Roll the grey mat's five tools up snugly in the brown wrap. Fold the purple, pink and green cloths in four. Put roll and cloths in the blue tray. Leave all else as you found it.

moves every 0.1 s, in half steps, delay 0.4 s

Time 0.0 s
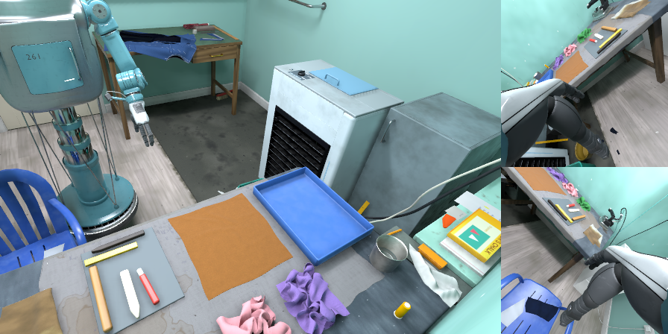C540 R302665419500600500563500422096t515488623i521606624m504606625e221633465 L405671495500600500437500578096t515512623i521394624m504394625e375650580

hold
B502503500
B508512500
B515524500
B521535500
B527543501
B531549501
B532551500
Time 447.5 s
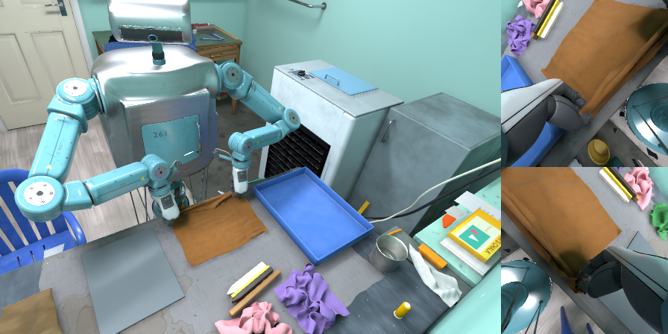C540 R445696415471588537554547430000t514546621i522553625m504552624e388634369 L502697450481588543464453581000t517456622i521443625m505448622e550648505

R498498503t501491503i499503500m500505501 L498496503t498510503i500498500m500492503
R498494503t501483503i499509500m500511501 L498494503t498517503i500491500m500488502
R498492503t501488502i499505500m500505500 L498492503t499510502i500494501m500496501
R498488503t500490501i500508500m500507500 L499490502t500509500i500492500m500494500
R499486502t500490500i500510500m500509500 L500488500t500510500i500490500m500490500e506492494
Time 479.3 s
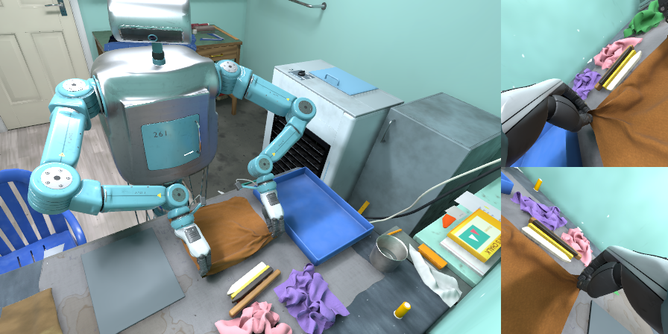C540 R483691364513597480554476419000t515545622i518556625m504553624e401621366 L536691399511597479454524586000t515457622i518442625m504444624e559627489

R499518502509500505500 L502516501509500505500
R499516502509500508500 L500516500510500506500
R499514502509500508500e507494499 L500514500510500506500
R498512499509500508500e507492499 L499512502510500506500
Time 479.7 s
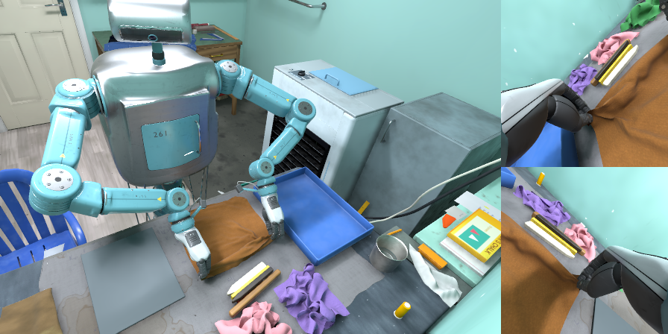C540 R483694364511598485555481419000t515545622i518556625m504553624e401622367 L536694400509598484454518587000t515457622i518442625m504444624e559627487

R497512501510500506500e505494498 L499510502510500506500
R499506502507500504500e503496499 L502506501507500504500
L502504501
hold
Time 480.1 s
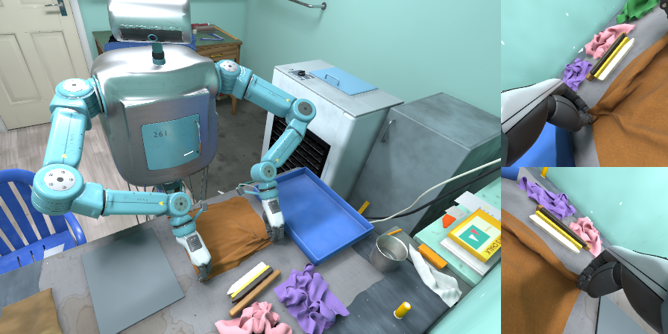C540 R482698364505600492556490417000t515545622i518556625m504553624e402622367 L536698400504600492453509588000t515457622i518442624m504444624e558627485

hold
R502502497 L501502498m500508496
R503502495t503517492i502485493m500494497 L503502495t503482492i502515495m500505498
R504500493t501499499i502498498m500504500 L506502494t501499499i502503499m500498500
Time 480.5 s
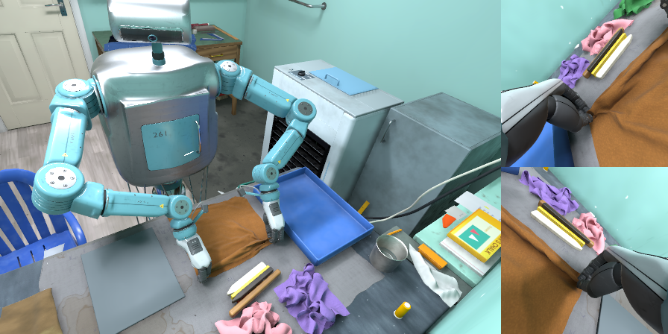C540 R482700365502600497556496417000t515545622i518556625m504553624e403622367 L536699400501600496453504588000t515457622i518442624m504444624e558626484

R505500491t500492502i502501500m500504501 L505502491t500508502i502499501m500496501
R505500491t500484502i500508500m500511501 L505500491t499515502i501491501m500490501
R504500493t500487503i500505501m500506502 L505500491t499511502i501495501m500496501
R506500494t500489501i500508501m500508501 L504500493t500514501i500493500m500494500
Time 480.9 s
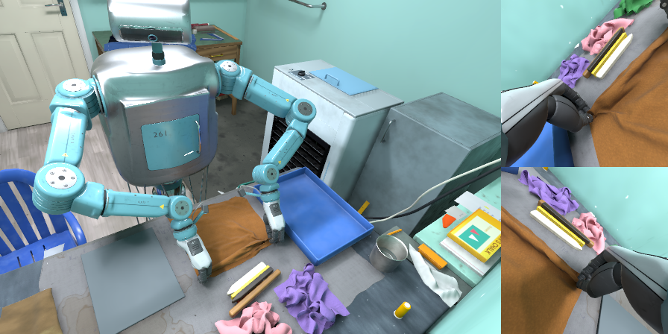C540 R482700364502600497556496417000t515545622i521556625m504553624e403622367 L536700400501600497453504588000t516458623i520442625m504444624e558626483

R506500494t500489500i500510500m500510500 L503502495t500518500i500491500m500491500
Rt500488500i500510500 L502502497t500518499
R501500498t500489500i500506500 Lt500515499
hold
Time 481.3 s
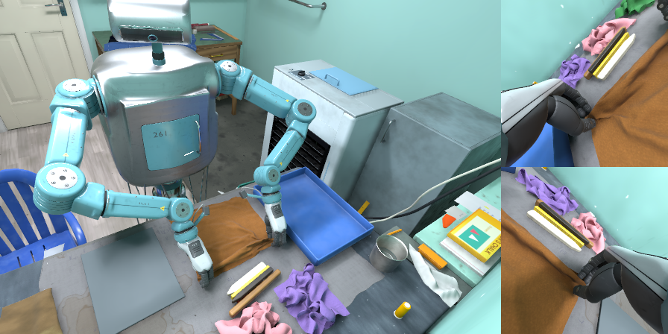C540 R483700362502600497556496417016t515532624i521562625m504562626e403622367 L537700398501600496453504588016t515468624i521437626m504437626e558626483

hold
Lt500501501
R500498500 L500498500t500499501
R500488500t500500499 L500488500t501497501
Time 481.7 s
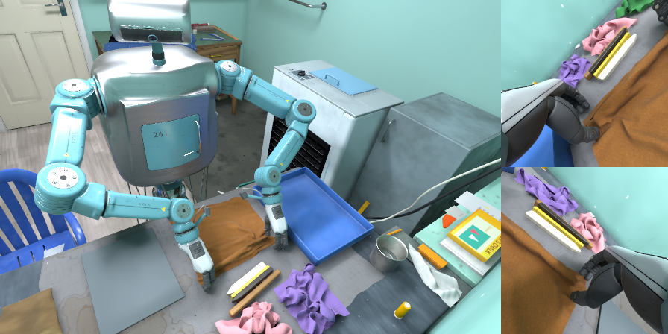C540 R484700362502600497556496417037t515520624i521572625m504572625e404622367 L538700397501600497453504588042t515485623i521428626m504428625e558626482

R501478498t500497500i500505500m500505500 L503480499t501501501i500495500m500495500
R501474498t500493500i500511500m500511500 L501474498t500499501
R503474499t500488500i500515500m500515500 L500472500500502500500t500498500
R508468498500498500500t500485500i500517500m500517500 L502464501500506500500m500499500e509472505
